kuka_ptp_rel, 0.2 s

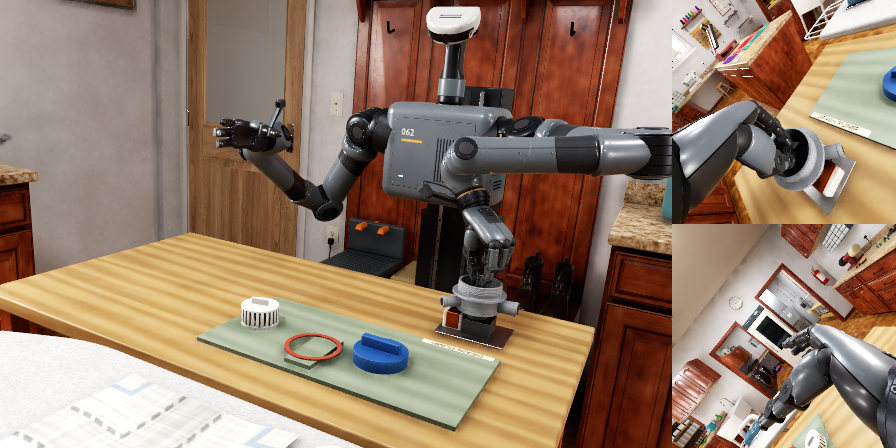R joints -13 30 28 131 -104 36 -120, 495 -260 337, 57 82 5, 81 -58 8, 96, tips 17 -13 122, 29 106 123, 6 107 125, -18 107 121. L joints 57 83 -57 131 -119 108 -55, 416 266 109, 1 0 -100, -37 -93 -1, 2, tips 17 -33 123, 24 -56 125, 6 -45 63, -14 -43 56. Torso joints 646. Base. Camera 1419 617 455, -80 -55 -24, -58 81 6

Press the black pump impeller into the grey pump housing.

L: PTP_REL {A1 -0.12, A2 -0.08, A3 -0.12, A4 -0.04, A5 -0.19, A6 -0.10, A7 0.06}
L: GRIP(0.0)
